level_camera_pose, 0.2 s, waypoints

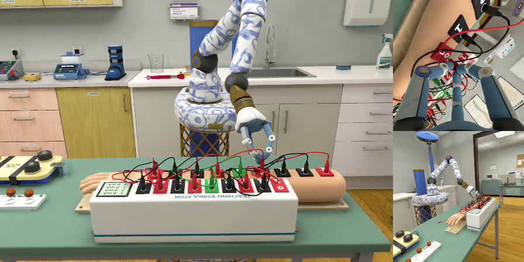R 173 352 761, 20 66 -73, 17 -75 -63, 7, tips 0 -19 146, 7 0 142, -8 1 142. Base. Camera 1297, -1 34 94, 100 2 0
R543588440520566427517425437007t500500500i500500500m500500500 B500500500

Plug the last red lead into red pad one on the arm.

R541588439520566428517425436000i489499494m511500495
